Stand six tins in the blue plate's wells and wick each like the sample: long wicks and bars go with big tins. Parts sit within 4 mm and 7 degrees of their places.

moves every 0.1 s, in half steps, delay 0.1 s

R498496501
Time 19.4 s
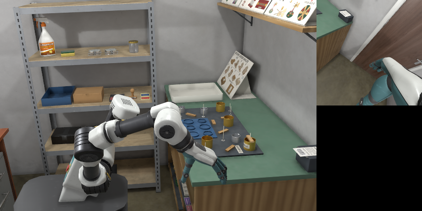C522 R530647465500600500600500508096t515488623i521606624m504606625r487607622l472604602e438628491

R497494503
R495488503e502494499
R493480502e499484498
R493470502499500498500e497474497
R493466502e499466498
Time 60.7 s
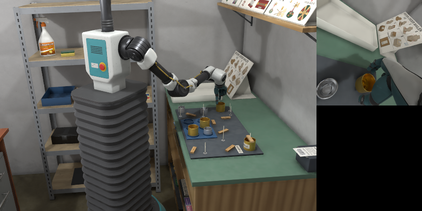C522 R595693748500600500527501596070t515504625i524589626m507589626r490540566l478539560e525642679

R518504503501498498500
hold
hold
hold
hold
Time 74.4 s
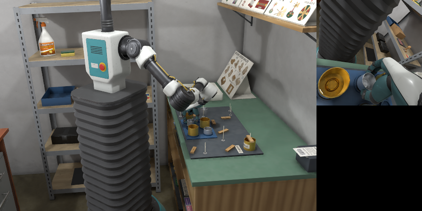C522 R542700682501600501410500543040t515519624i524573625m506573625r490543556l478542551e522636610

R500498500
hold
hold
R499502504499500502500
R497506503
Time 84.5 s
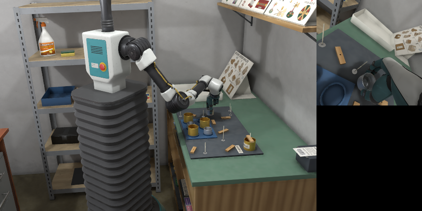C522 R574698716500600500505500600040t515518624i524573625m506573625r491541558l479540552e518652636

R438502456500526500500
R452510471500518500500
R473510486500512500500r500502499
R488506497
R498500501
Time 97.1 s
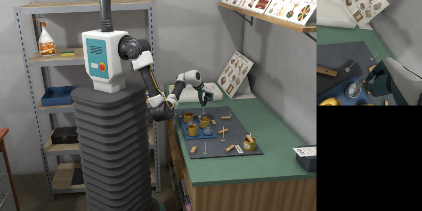C522 R563683706500600500582500557000t515538624i516552625m507544572r490540565l479539558e500660631

hold
hold
hold
Rt500501500
hold
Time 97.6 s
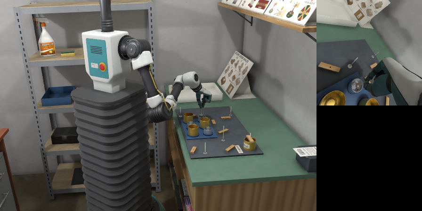C522 R561684705500600500582500557000t515538624i516552625m507544572r490540565l479539558e498659627

R499500504
R501500504
hold
R499498502
hold
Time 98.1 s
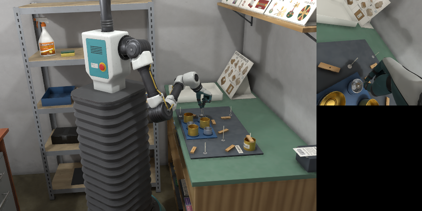C522 R561685705500600500582500557000t515537625i516552625m507544572r490540565l479539558e498660628

hold
R499502502
R501508502
R501518502
R499524502
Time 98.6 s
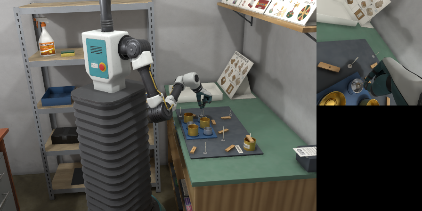C522 R562686705500600500582500557000t515537625i516552625m507544572r490540565l479539558e498660628

R498528501
R498528501
R499524502
R499516502
hold
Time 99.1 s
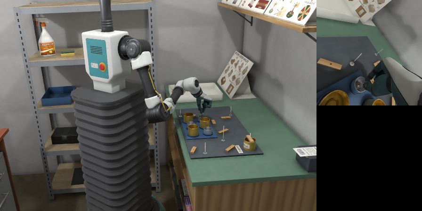C522 R562694705500600500582500557000t515537625i516552625m507544572r490540565l479539558e494661629

hold
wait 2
Rt500499500i500499500
Rt500498500i500502500
Rt500495500i499505500
Rt500494500i499508500m500500501
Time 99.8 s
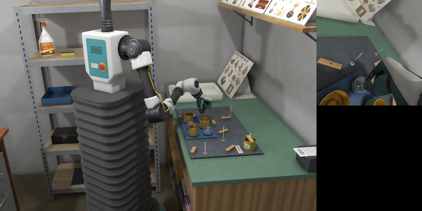C522 R562694705500600500582500557000t515536625i516553625m507544572r490540565l479539558e494661629

Rt500497500r500500501l500500501
Rm500500502
hold
R499490502i500501500
R501476502
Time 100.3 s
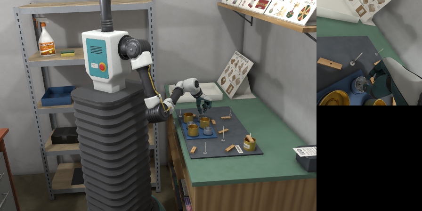C522 R562694705500600500582500557005t515532625i516560625m507544574r490540566l479539559e494661629

R517470511499506498500
R545478524499514498500
R571488536500522500500
R587492545500528500500
R595494547500530500500
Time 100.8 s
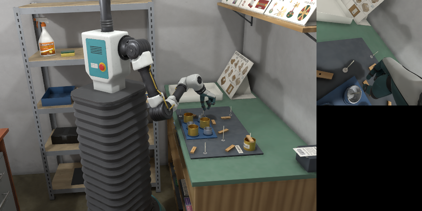C522 R570689709500600500587500550005t515532625i516561625m507544574r490540566l479539559e500661637

R596496549500530500500
R595498547499530498500
R595496547499530498500
R589496543501528498500
R580498540501526498500
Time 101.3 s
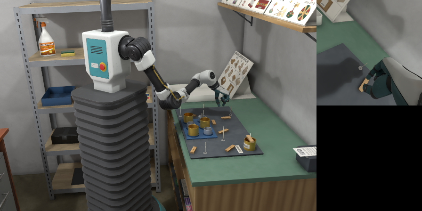C522 R598689722499600499597501523005t515532625i516561625m507544574r490540566l479539559e515653668

R564504531499520498500
R544508521499516498500
R522510511501510498500
R507504504
hold
